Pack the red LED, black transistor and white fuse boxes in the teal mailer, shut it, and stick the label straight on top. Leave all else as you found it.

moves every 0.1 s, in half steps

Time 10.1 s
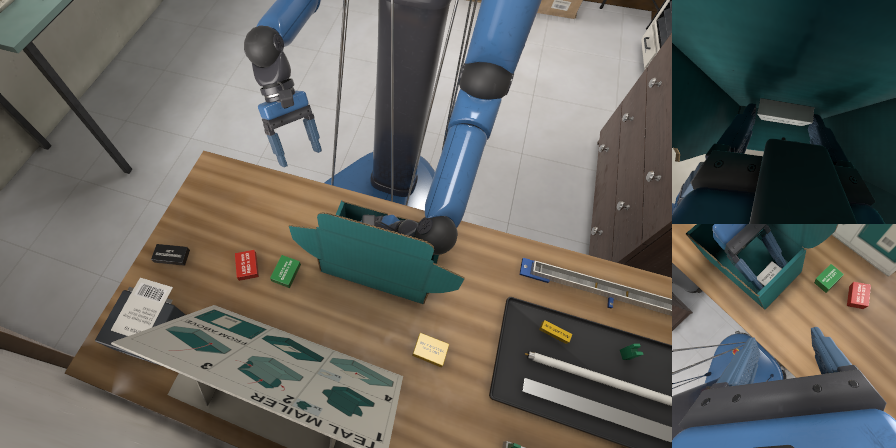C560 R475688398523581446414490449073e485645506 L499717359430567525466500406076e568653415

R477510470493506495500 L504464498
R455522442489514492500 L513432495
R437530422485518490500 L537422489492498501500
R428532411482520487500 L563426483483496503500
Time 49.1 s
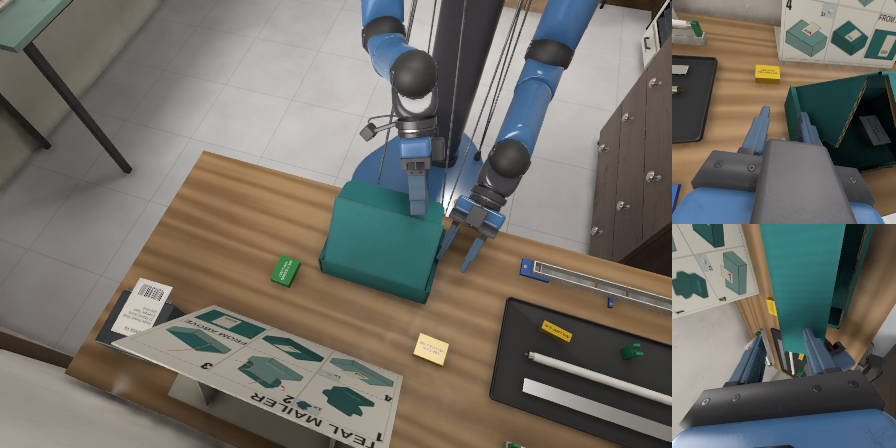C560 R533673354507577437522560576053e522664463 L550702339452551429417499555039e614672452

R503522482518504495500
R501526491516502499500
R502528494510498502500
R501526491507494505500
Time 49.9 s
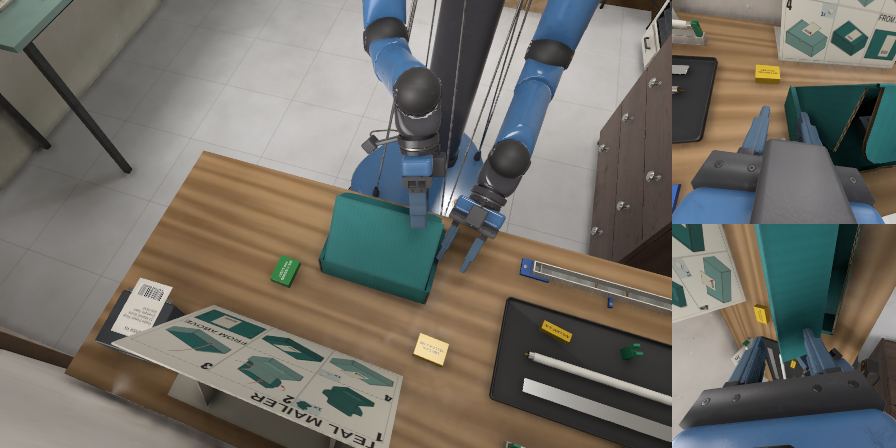C560 R533678353507584446521552583053e523661457 L550702339452551429417499555039e614672452

R504516498500488507500
R509526501500478514500
R510534502497474518500
R511536505496472517500
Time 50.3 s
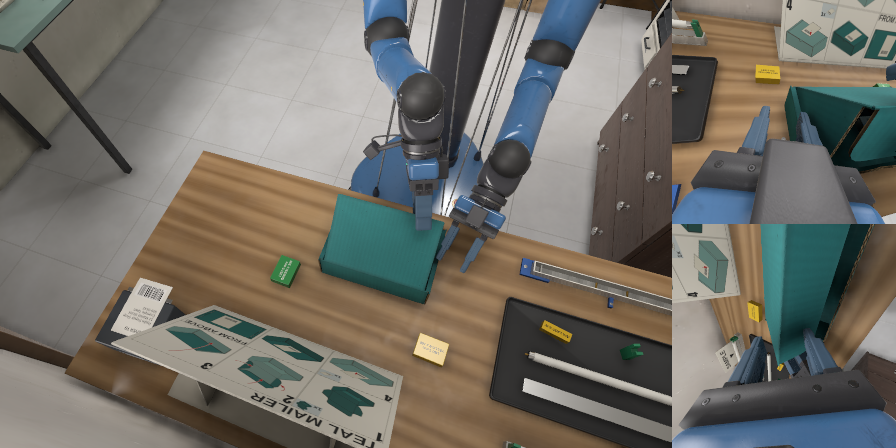C560 R535683354506584447502553585053e523662459 L550702339452551429417499555039e614672452

R511538508494476513500
R510536507491484509500
R507534505489492505500
R504536505492496501500
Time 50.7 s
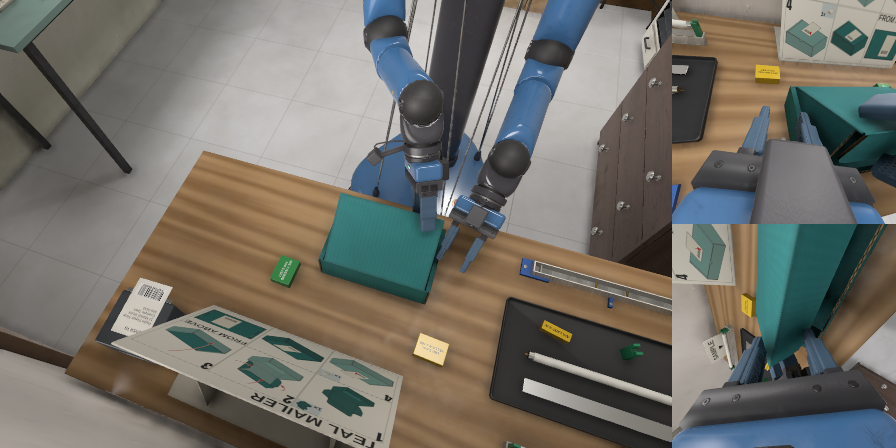C560 R537690357507581442490558581054e523665465 L550702339452551429417499555039e614672452

R501534506493498500500
R501530506493500500500
R503528507
R503524510
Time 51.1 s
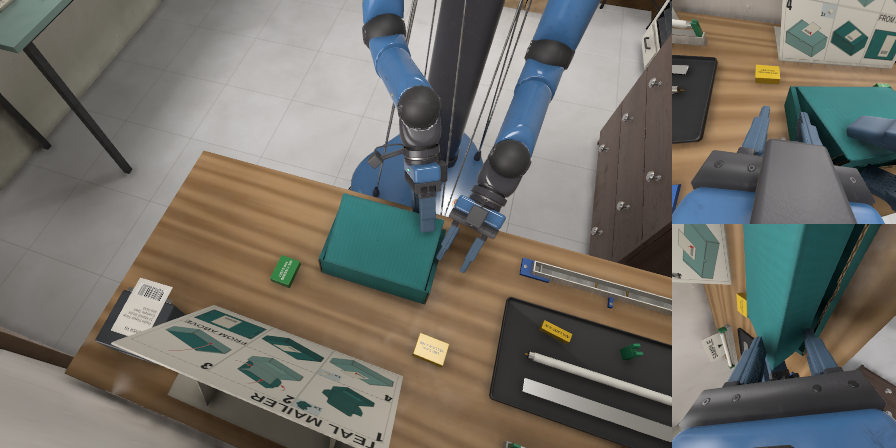C560 R538695358507579439491561579054e523667471 L550702339452551429417499555040e614672452

R505522513500498500500
R506518516497498500500
R504524515
R505534511496500499500
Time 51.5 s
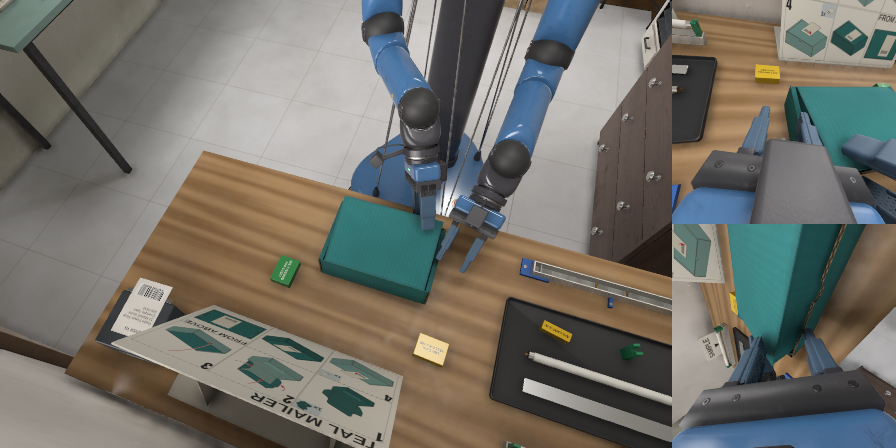C560 R539700362508578438490563577054e522669475 L550702339452551429417499556040e614672452

R501540506496500499500
R500542503497498500500
R498538499497500500500
R498534499498500499500
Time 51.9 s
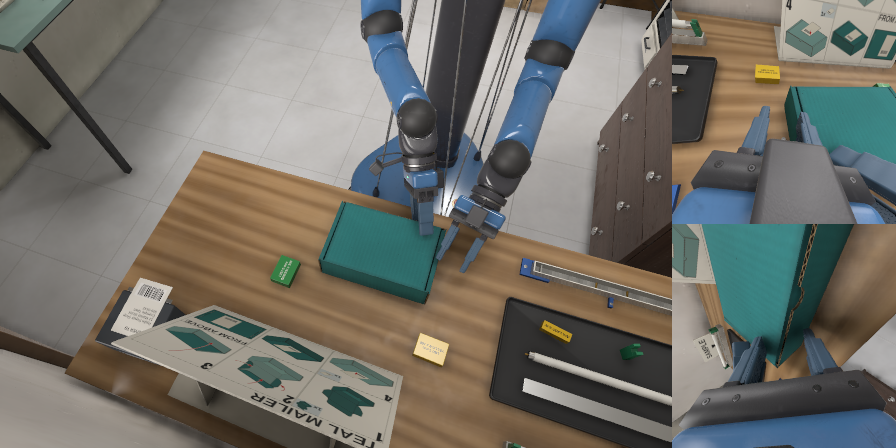C560 R539708363508576435491565575054e522670479 L550702339452551429417499556040e614672452

R498520499
R498508499500500500500
hold
hold
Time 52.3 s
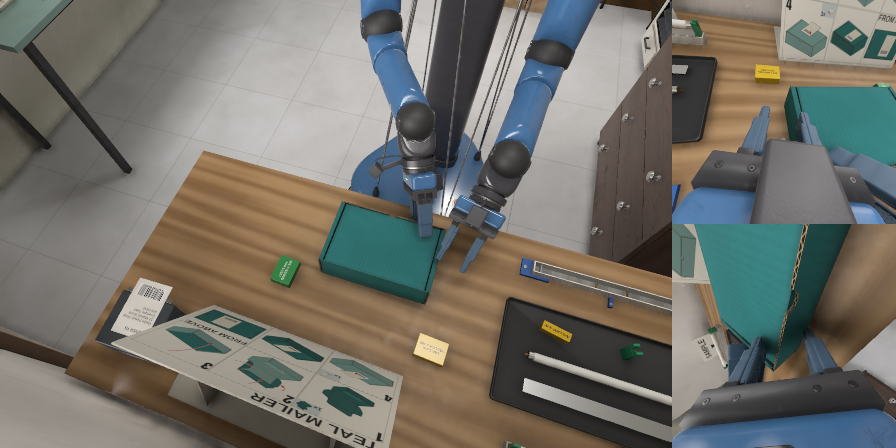C560 R539709363508575434490566574054e522670480 L550702339452551429417499556040e614672452

R481480516500504500500 L500502503
R458460536498510499500 L499484502505502493500
R427460544496516499500 L487472501503512492500
R402474546496522499500 L471468497503524492500
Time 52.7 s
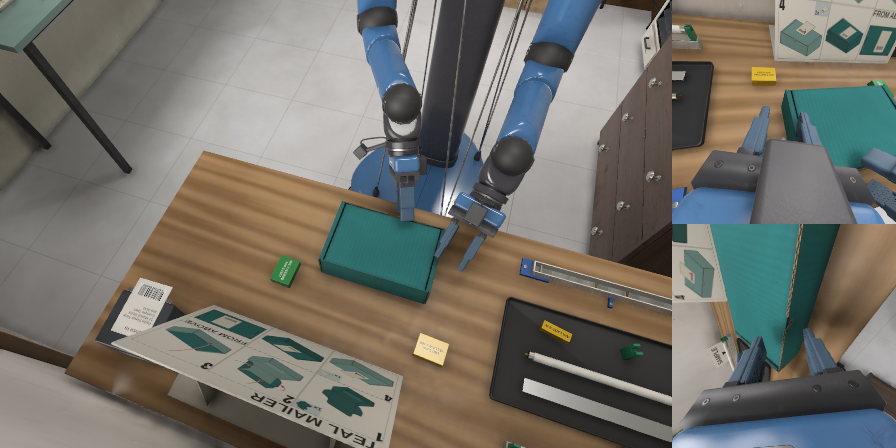C560 R527703371502574433497568574053e520671487 L548698339449554433421500561040e613672450

R390484545497526500500 L444474493505542489500
R386490540496528502500 L420478488506562487500
R382496537494538505500 L410478488508572486500
R378498534490548510500 L408478492508576486500
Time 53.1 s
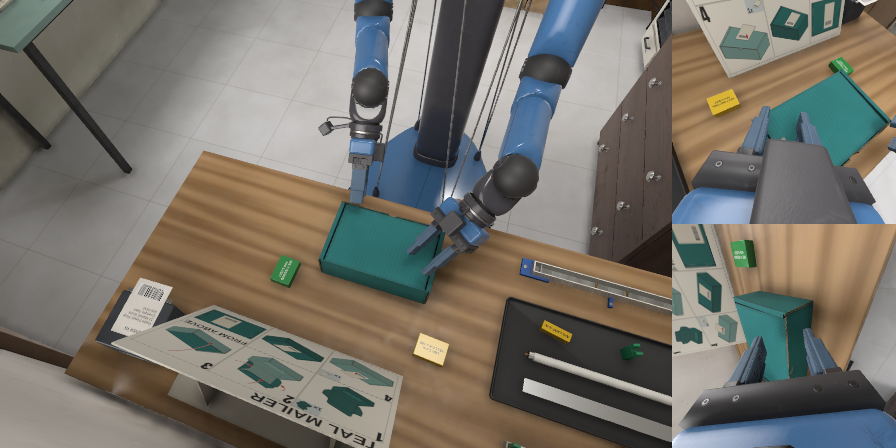C560 R502701380483571432514570569053e518672498 L530693336431563465457503590040e605667432

R378496534484556516500 L419476494506572487500
R377492533477562523500 L429476497505566489500
R379490533473560528500 L442480499504554491500
R383490528470554528500 L455484498503542492500
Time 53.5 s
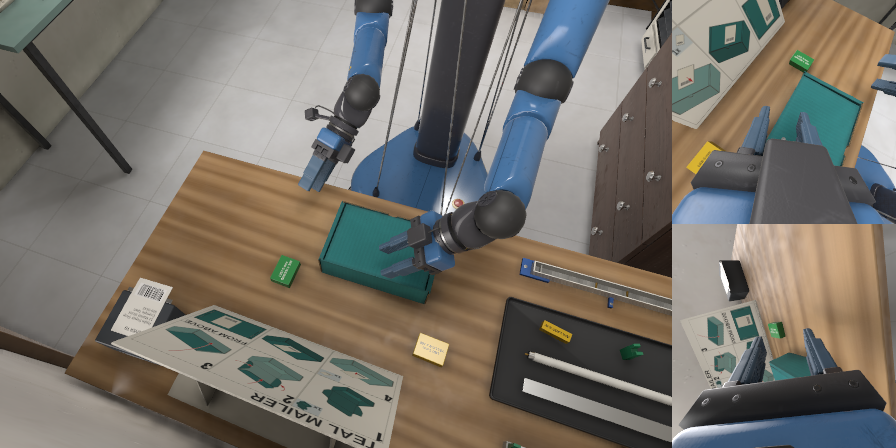C560 R478700386448556436527582550053e519672503 L516689336427569498499502600040e594652409

R384492526469546530500 L470488498503530495500
R388492524469538530500 L483492500502518497500
R390492521469530530500 L493496503501508498500
R391492519472524529500 L499498502
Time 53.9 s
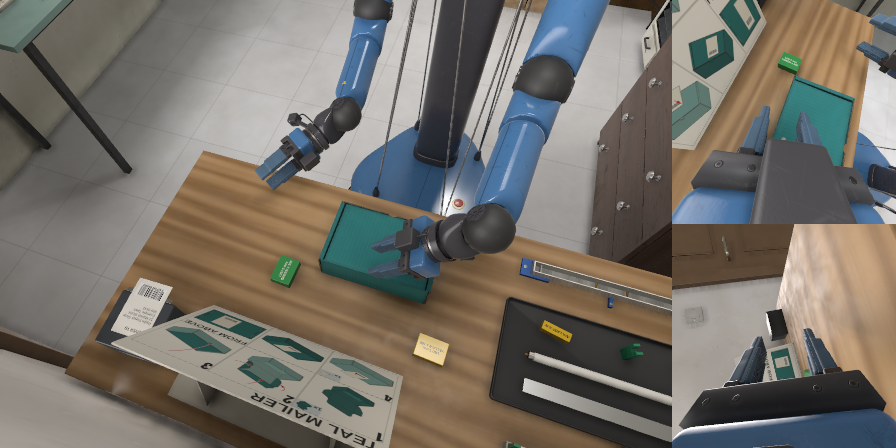C560 R450699392419524447516597519053e518672501 L512687336430571511515500599040e589644401

R392496517476516527500
R393502513478510524500
R391506509483506517500
R393508506486500512500
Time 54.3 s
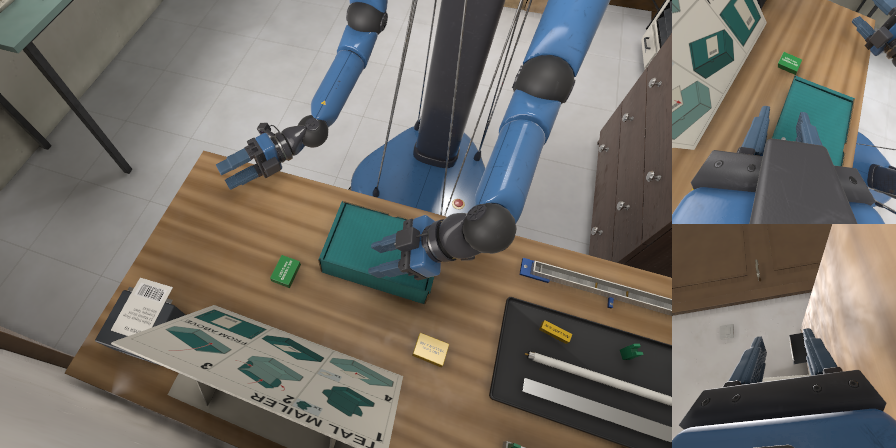C560 R429699395413505450503600506053e514672492 L512687336430570511515500599040e589644401

R397512504490496508500
R404514504493496503500
R427512503497496500500
R452510503
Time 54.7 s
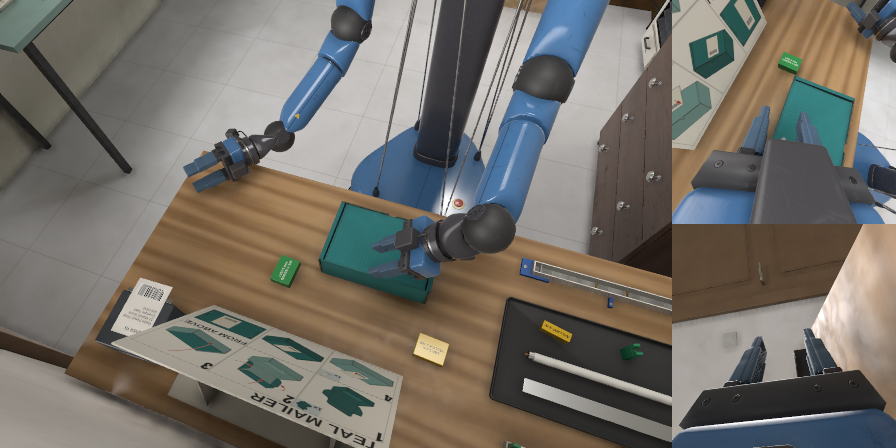C560 R407702396415499448499600500053e504669483 L512687336430571511515500599040e589644401

R477504501500498497500
R493500500
hold
hold
hold
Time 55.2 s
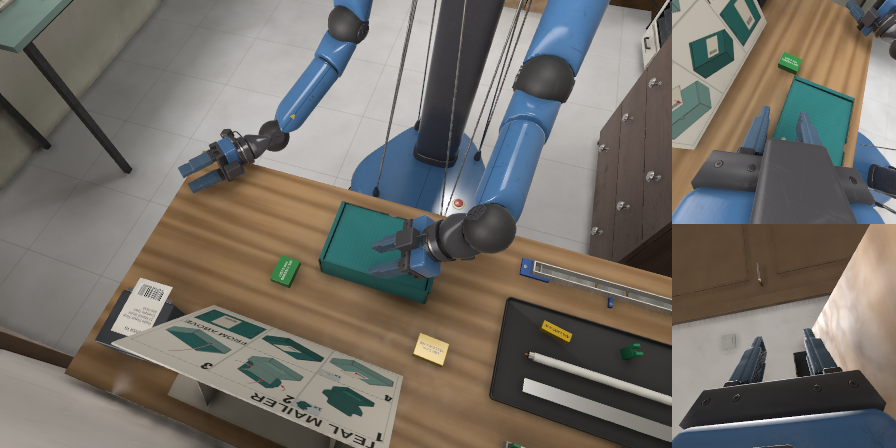C560 R405703396415500447500600500053e502669482 L512687336430571511515500599040e589644401

hold
B499495505
B499487513
B498478522
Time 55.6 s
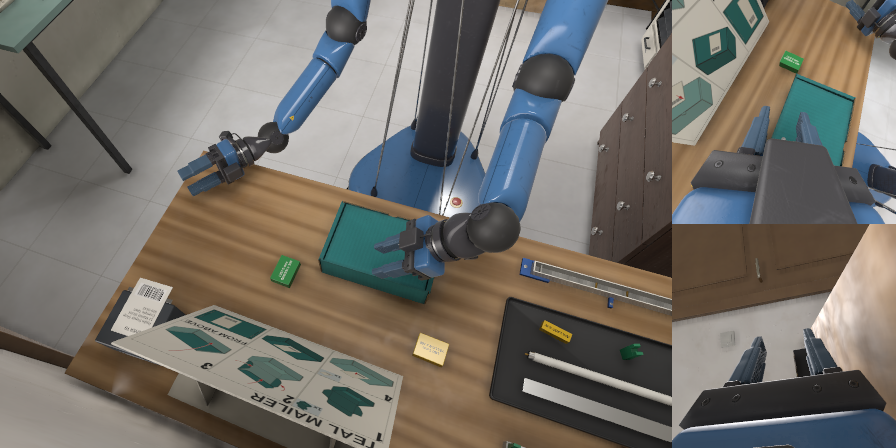C560 R406702393417500445500600500053e500669482 L514687335429570509512500599040e588644403

B497470529
B497463537
B498457543
B497452548
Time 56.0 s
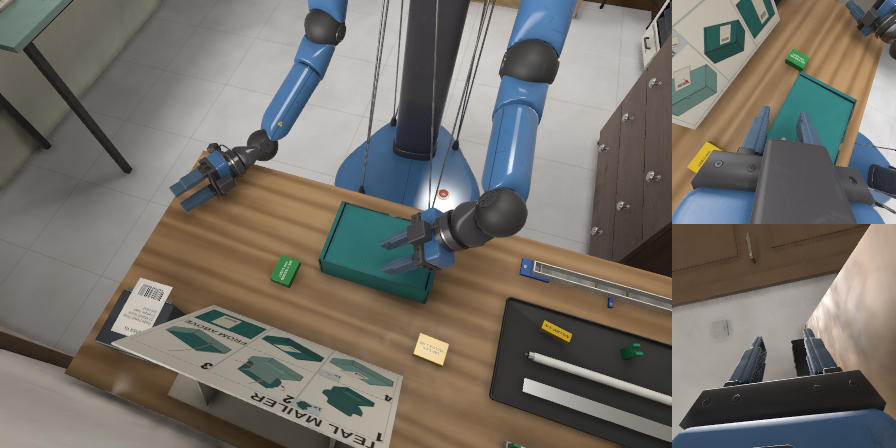C560 R403702381424500435500600500053e488669481 L517687337429570500500500600040e584644411

B497448552
B497446554
B497446554
B497447554
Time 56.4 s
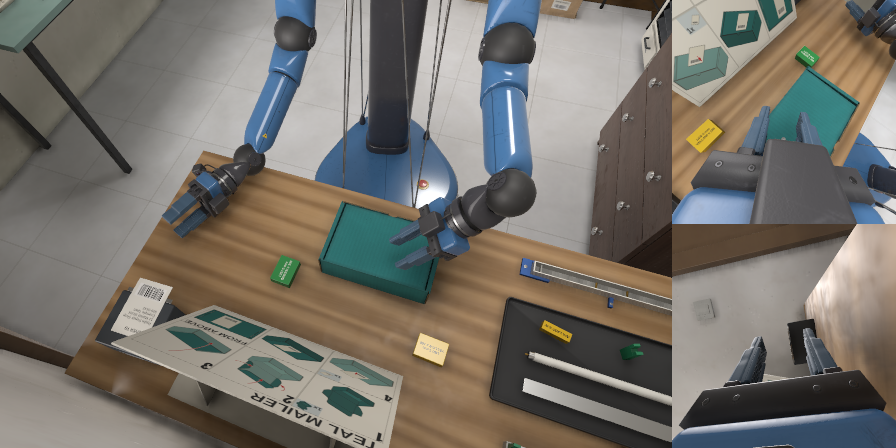C560 R403703363436500423500600500053e471669476 L523687339430571488483500599040e577644423

B497450551
B497454547
B497460541
B498466534
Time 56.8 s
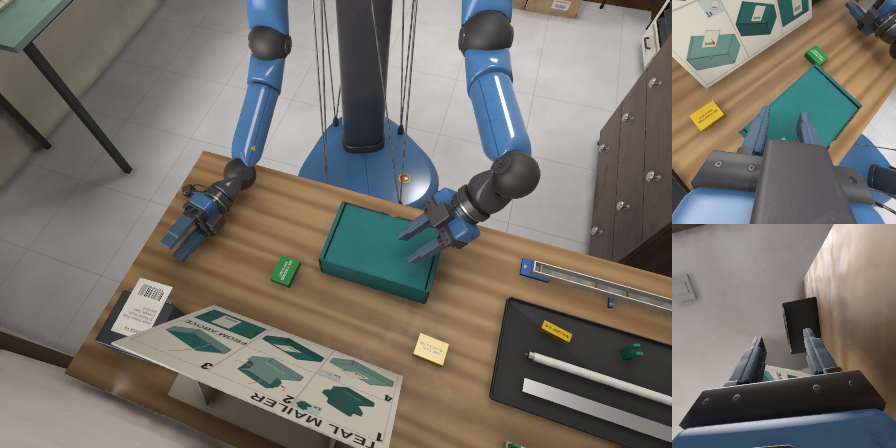C560 R406703349447500415500600500053e456669469 L527687341432571479470500595040e569644433

B498474526
B498482518
B499491509
hold
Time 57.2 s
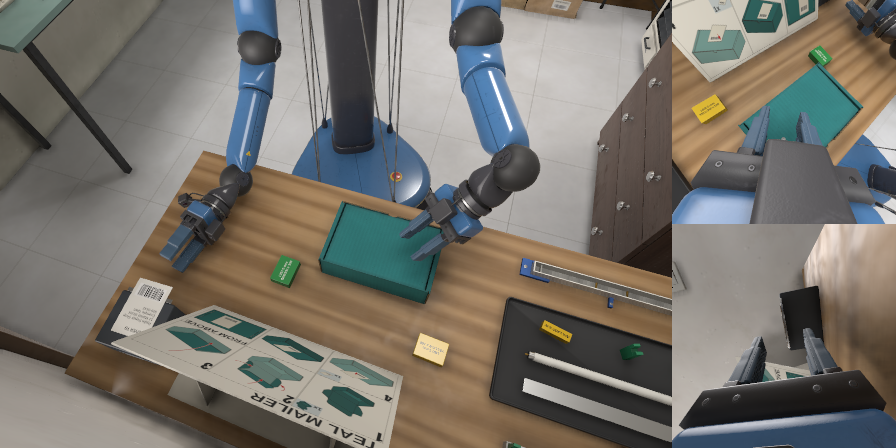C560 R407703344451500413500600500053e451669466 L529687342434571476465500594040e565644436

hold
hold
hold
hold
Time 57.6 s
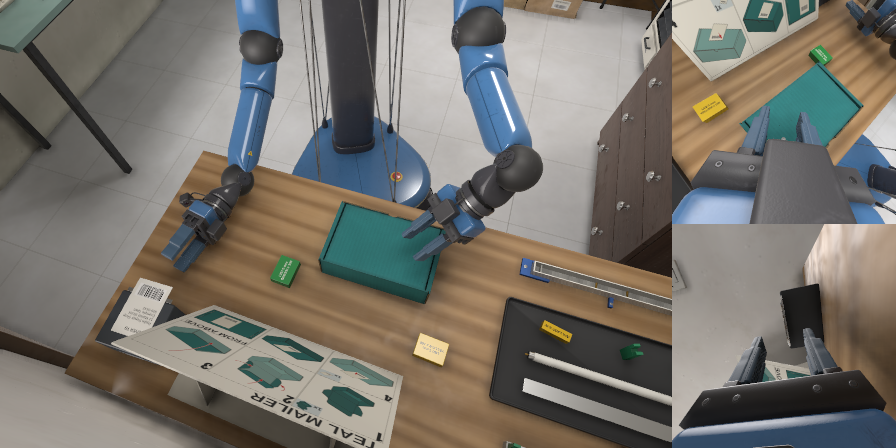C560 R407703344451500413500600500053e451669466 L529687342433570476465500594040e565644436

hold
hold
hold
R500498497500500500476 L502500501500500500460
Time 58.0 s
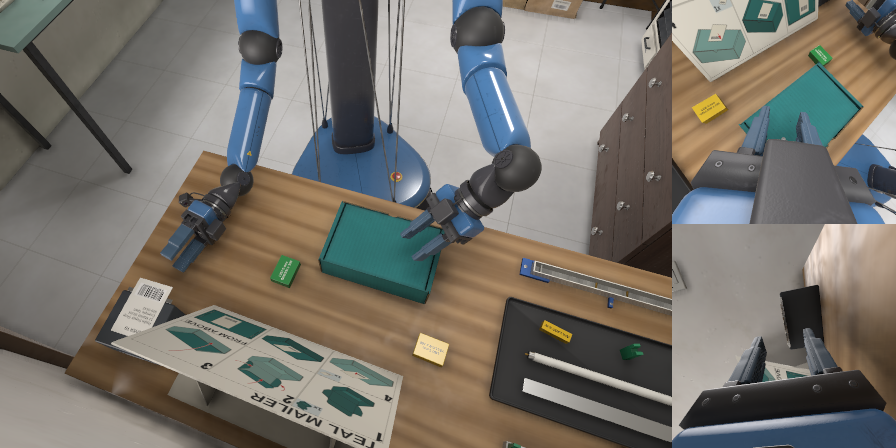C560 R407703344451500413500600500053e451669466 L529687342433571476466500594040e565644436

R491498484
R483500471
R481500465
R479500463
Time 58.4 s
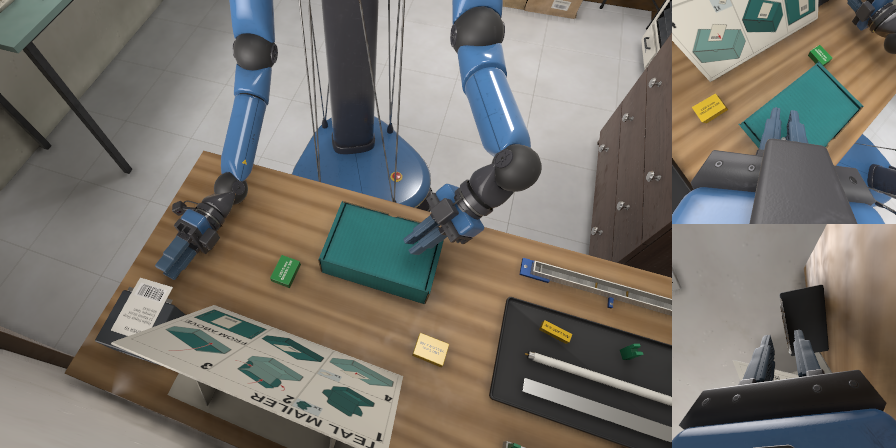C560 R404703338451500413500600500030e449667459 L529687342433571476465500594013e565644436

R479500463
R483498466
R487498474 L500498500
R490500483
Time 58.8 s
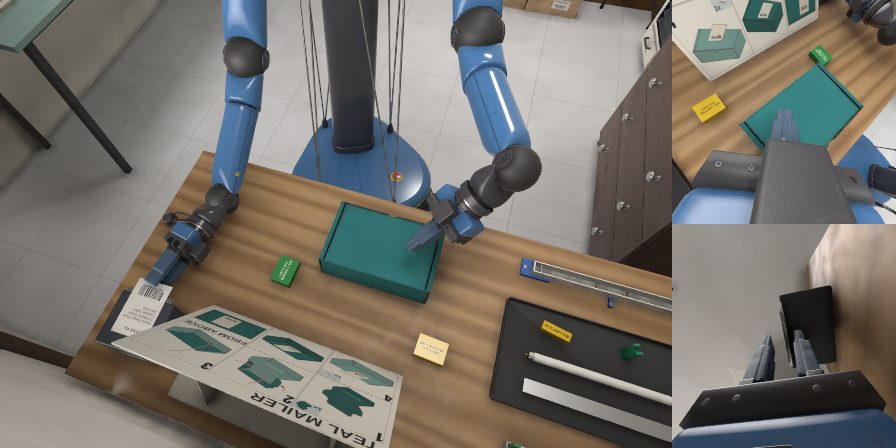C560 R400702331451500413500600500029e446662449 L529687342433571476465500594000e565644436

R496500492
hold
hold
hold
R500500500500500500470
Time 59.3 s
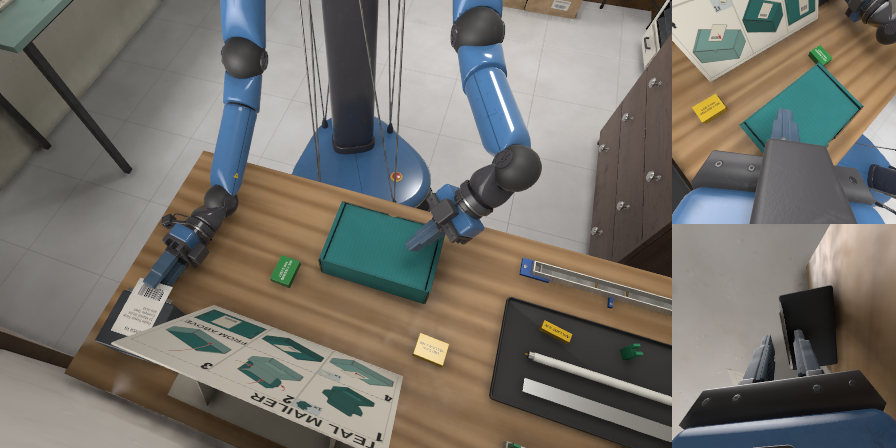C560 R400702330451500413500600500029e445661448 L529687342433571476466500594000e565644436

hold
hold
hold
hold
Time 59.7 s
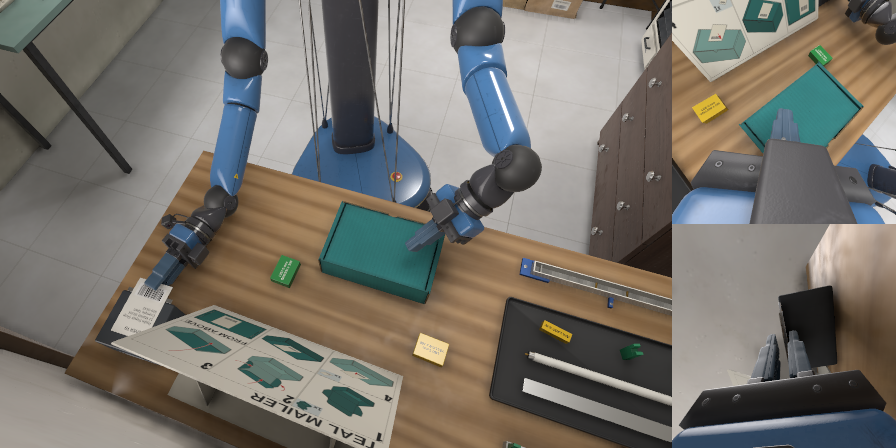C560 R400703330451500413500600500009e445661447 L529687342433571476466500594000e565644436

hold
hold
hold
R500490503500502500500
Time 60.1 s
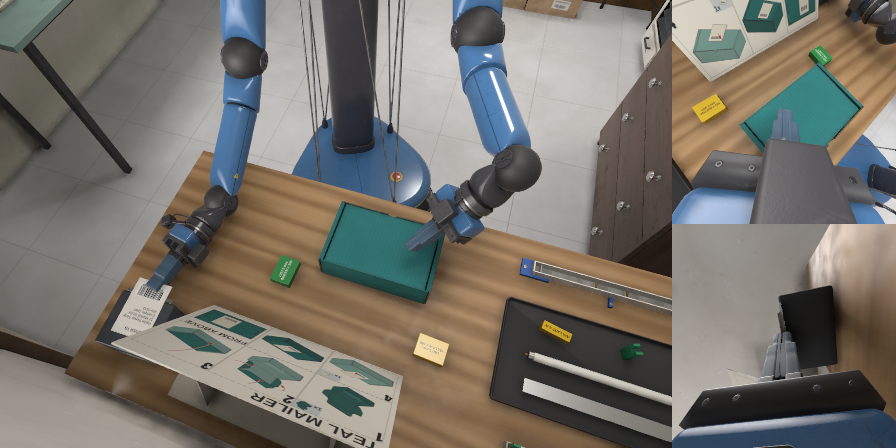C560 R400703330451500413500600500000e445661447 L529687342433571476466500594000e565644436

R501474508
R511458515497502500500
R527442521494502501500
R548442526490506503500
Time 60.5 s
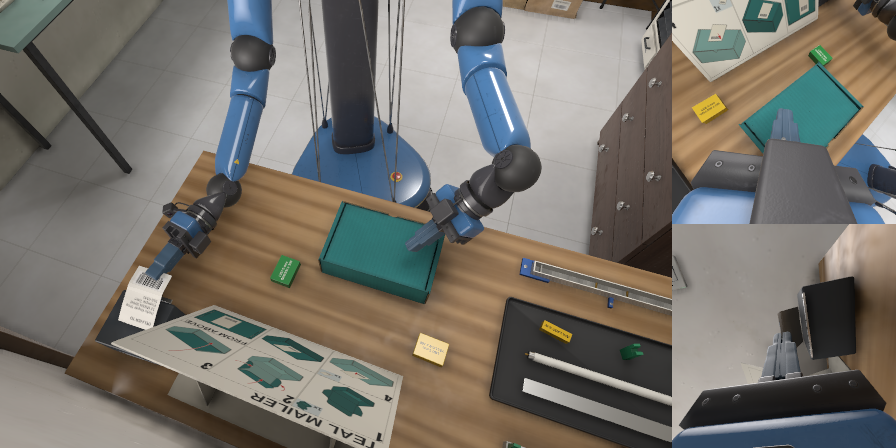C560 R404692333449498414500600497000e448665456 L529687342433571476466500594000e565644436

R567452533486510502500
R582466536486512500500
R591478534490510498500
R593486531492508497500
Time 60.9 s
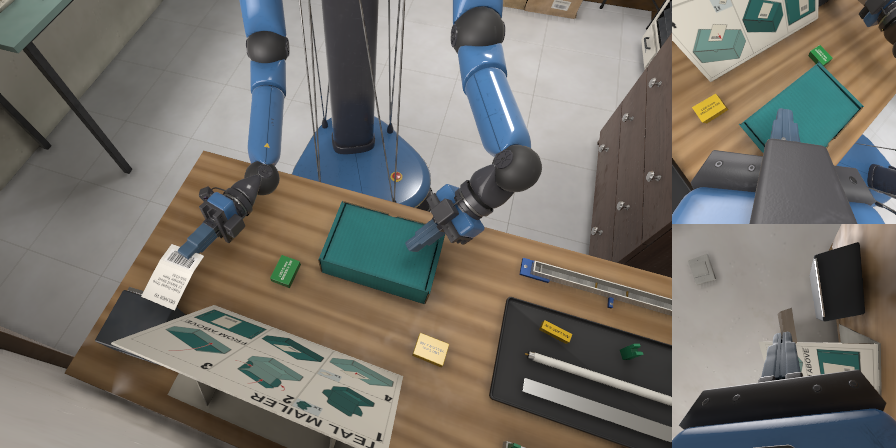C560 R423686341443491418500599489000e455669465 L529687342433571476466500594000e565644436

R593492531495506497500
R594496529496504495500
R598498527498502496500
R599500526501500496500
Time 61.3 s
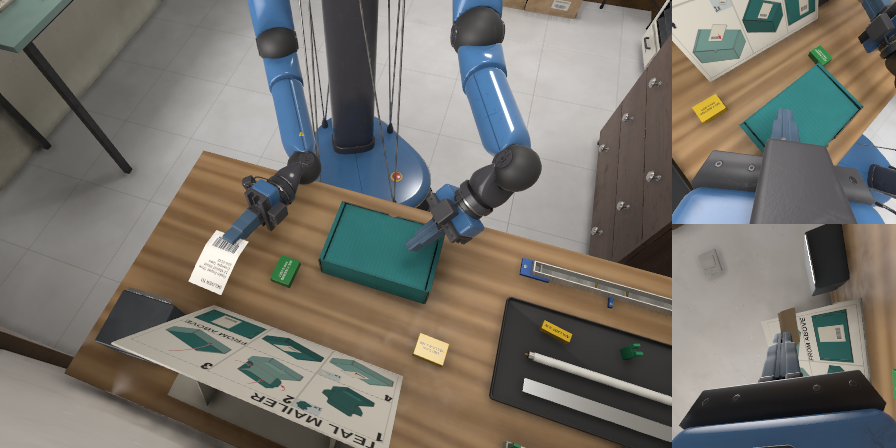C560 R444685347440492420503599488000e460670469 L529687342433571476466500594000e565644436

R598502525503498495500
R599504523503496495500
R597504522505496496500
R598504520508496496500
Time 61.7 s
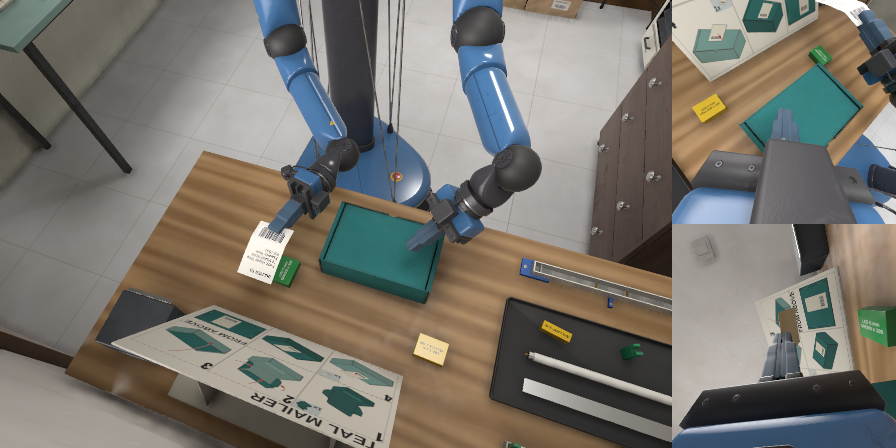C560 R463686352442497419507599491000e465670471 L529687342433571476466500594000e565644436

R600506521508496496500
R600508521510496497500
R598510520511494498500
R598510520513494499500
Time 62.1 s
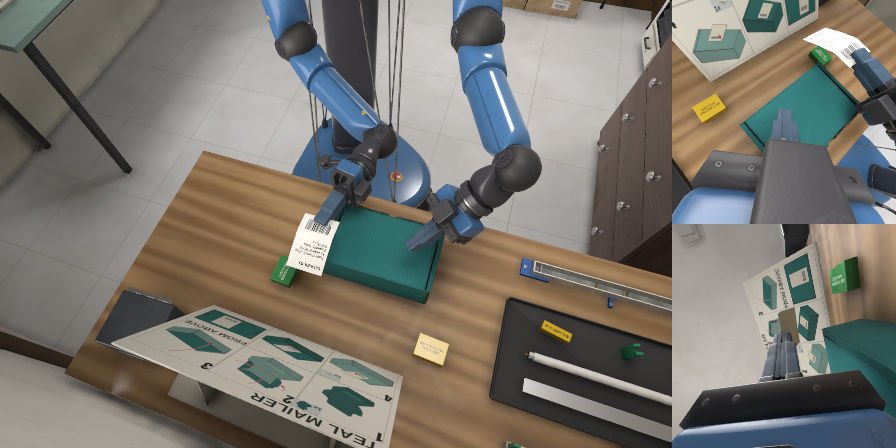C560 R488688357445506416510600500000e472668469 L529687342433571476466500594000e565644436

R598512520514496500500
R598510520515496503500
R596510521515496503500
R581508517515498503500
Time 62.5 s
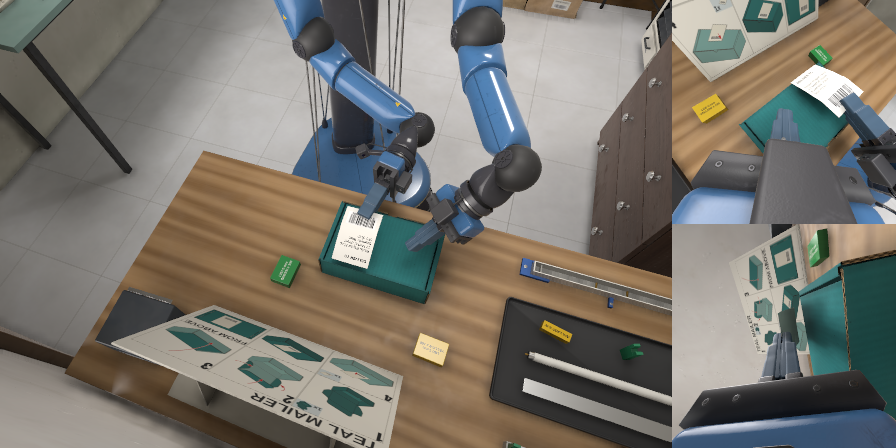C560 R510691362448514416507599512000e482665465 L529687342433571476466500594000e565644436

R558506514512498504500
R533504509506498502500
R512502504
hold
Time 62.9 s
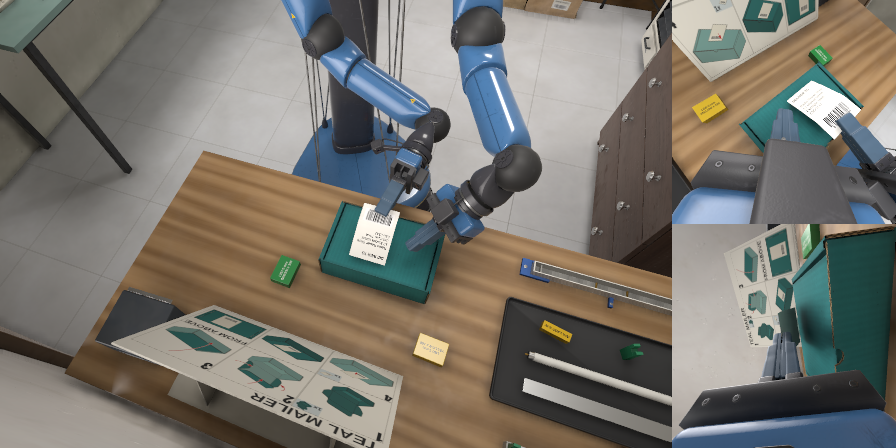C560 R516692364448517416506599516000e488662463 L529687342433571476466500594000e565644436

hold
hold
R500516500503500500500 L471510499
R502534501506500499500 L441520500
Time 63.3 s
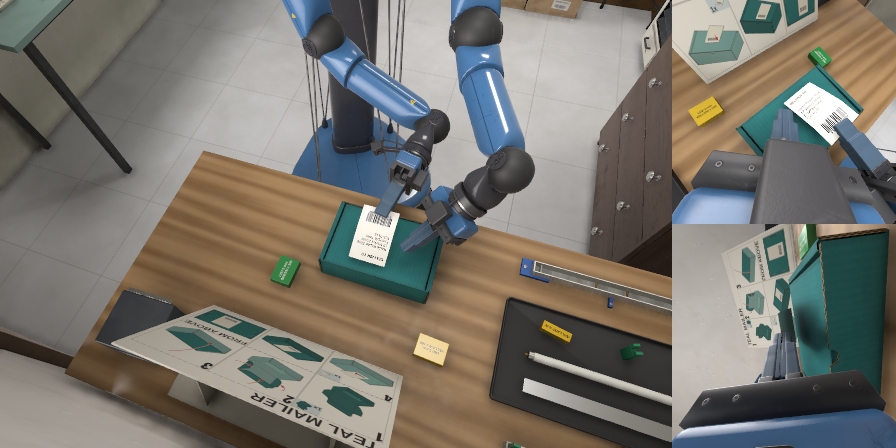C560 R516693364448517416506598517000e488662463 L527688342433570476465500594000e564644436

R502536501504500498500 L427528500
R502530501504500498500 L427532503
R500516500 L441536507
L458540512
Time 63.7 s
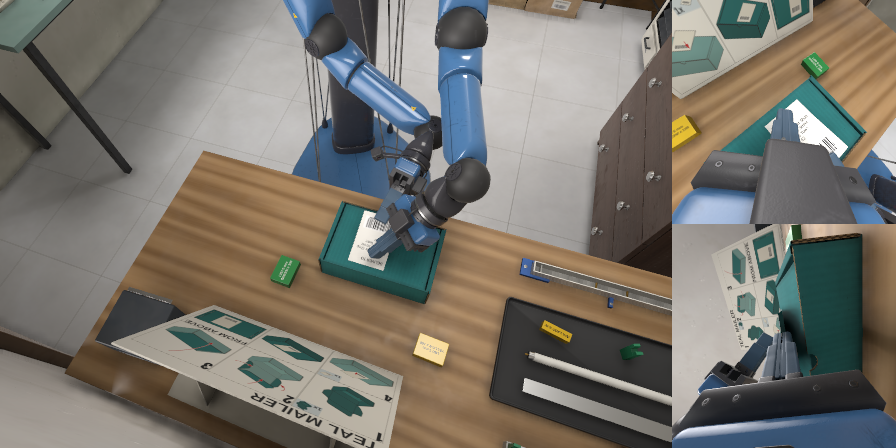C560 R516700364448520417507598519000e490661461 L510696343433571476466500594000e557643436

L473534510
L485526507
L495518504
L499514502
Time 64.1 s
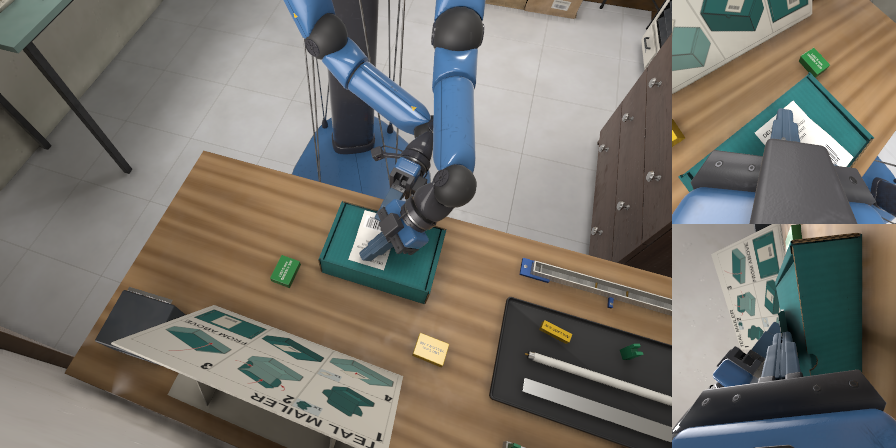C560 R516700364448520417507598520000e490661461 L507701344433570476466500594000e555643436

hold
hold
R502500501500500500516
hold
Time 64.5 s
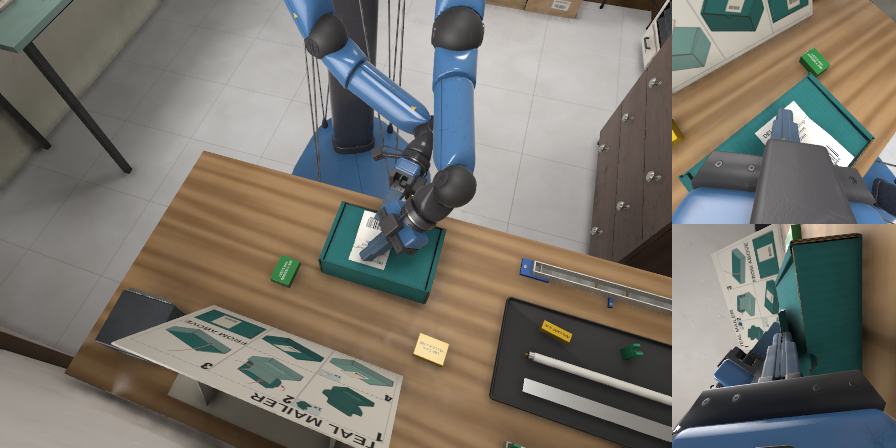C560 R516700364448520417507598520000e489661461 L507701344433570475466500594000e555643436

hold
hold
R500500503
R508498520
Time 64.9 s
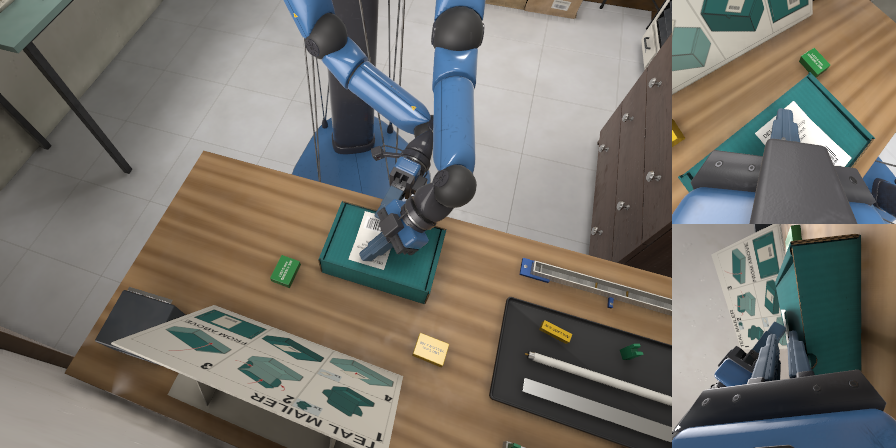C560 R517700365448520417507598520016e490661462 L507701344433570475466500594000e555643436

R511494540
R498484540 L501498506
R482474536 L504490515
R469468530503498500500 L512490538
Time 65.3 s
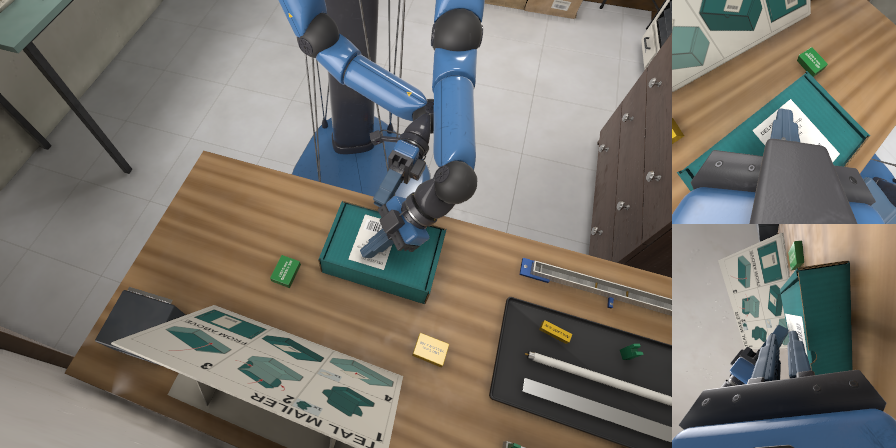C560 R515695373449521417507598520016e485665468 L508700346433570476466500594000e556646438

R466466525504496498500 L520498558
R466466520506492499500 L515508545
R469466520508488499500 L506514516
R469466517511488495500 L500512500
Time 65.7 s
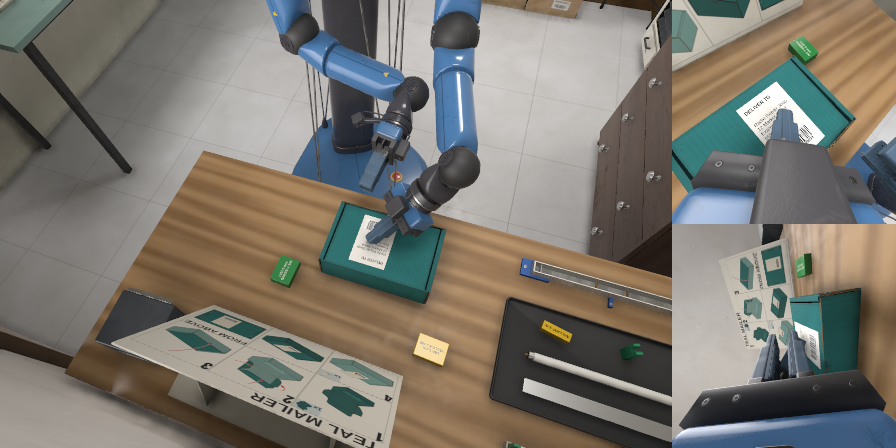C560 R508688378456527415507596527016e473670477 L511702354433570475465500594000e558654447

R465466515513486495500
R464464516513484495500
R465462519515482493500
R462460520516480494500
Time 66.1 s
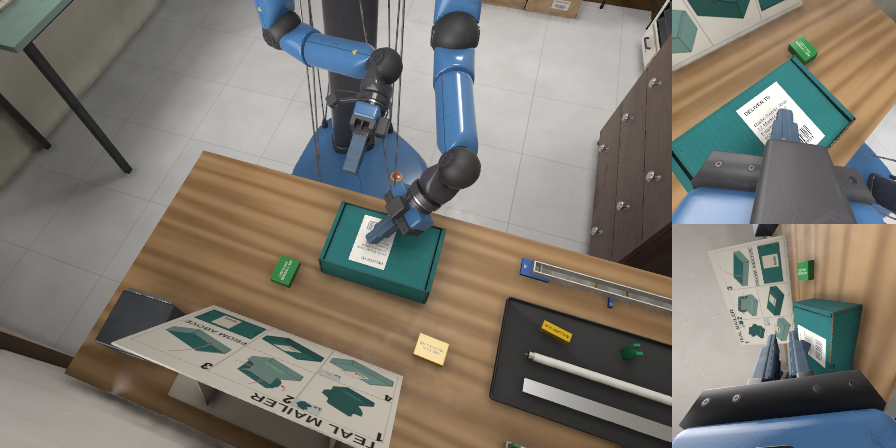C560 R500679383469539414508592539016e462672485 L511702354433570476466500594000e558654447

R459458520518480495500
R463458521516482494500
R466462520515484493500 L498504499
R472472515512486496500 L500496503
